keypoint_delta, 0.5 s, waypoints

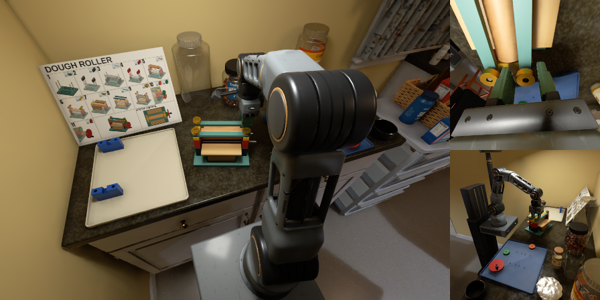R 72 456 505, 0 100 0, -15 0 99, 37. Base. Camera 602, 0 78 63, 100 0 0

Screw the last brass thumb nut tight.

R500500500510500549490500451 B500500500
